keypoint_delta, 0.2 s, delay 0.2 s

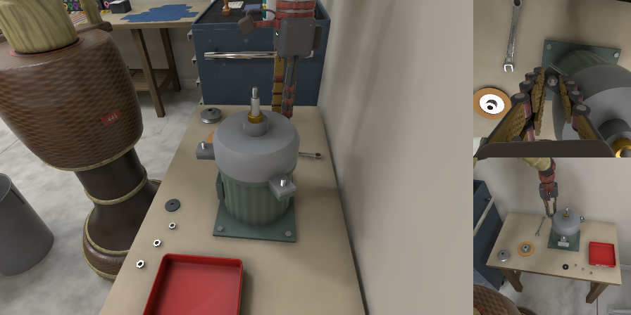R 81 285 461, -5 100 -8, 5 -7 -100, 20. Camera 1191, -4 66 75, 100 6 0

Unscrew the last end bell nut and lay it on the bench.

R502499500533501485465500517
